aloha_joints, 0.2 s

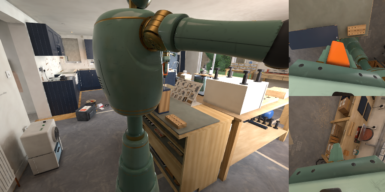R joints 53 71 -42 82 73 -97 -2, 491 -639 1328, 35 -50 -79, 47 -64 61, 0. L joints 75 57 -70 108 127 -123 72, 419 287 1300, 0 0 -100, -35 -93 0, 42. Torso joints 622. Base. Camera -235 -637 1431, 41 85 -32, 90 -43 -1
[1.315, 0.988, -1.230, 1.893, 2.212, -2.138, 1.250, 0.38, 0.922, 1.232, -0.730, 1.423, 1.282, -1.691, -0.038, 0.00, 0.622, 0.000, 0.000, 0.000]

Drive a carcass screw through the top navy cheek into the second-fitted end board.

[1.303, 0.986, -1.229, 1.891, 2.196, -2.128, 1.242, 0.29, 0.921, 1.233, -0.730, 1.423, 1.281, -1.691, -0.038, 0.00, 0.622, 0.000, 0.000, 0.000]
